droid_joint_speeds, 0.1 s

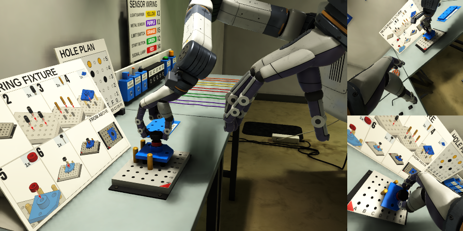R joints 107 11 -116 99 69 -82 119, 561 -25 98, 0 0 -100, 88 -48 0, 41, tips 15 18 124, 24 75 125, 6 74 125, -10 42 60, -22 40 54. L joints 45 102 -26 128 107 -63 4, 397 338 253, 0 0 -100, -87 50 0, 96, tips 15 12 123, 21 -106 124, 4 -106 125, -13 -107 122, -28 -104 102. Torso joints 680. Base. Camera 574 743 415, -7 -94 -33, -100 8 -1

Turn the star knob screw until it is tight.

[0.04, 0.64, -0.10, 0.36, -0.47, 1.40, -1.84, 0.58, 0.000, 0.000, 0.000, 0.000, 0.000, 0.000, 0.000, 0.000, 0.000, 0.000, 0.000, 0.000, 0.001, 0.001, 0.014, 0.00, 0.00, 0.00, 0.01, -0.01, 0.01, 0.01, 0.00, 0.000, 0.000, 0.000, 0.000, 0.000, 0.000, 0.000, 0.000, 0.000, 0.000, 0.000, 0.000, 0.000, 0.000, 0.000, 0.003, 0.000, 0.000, 0.00]
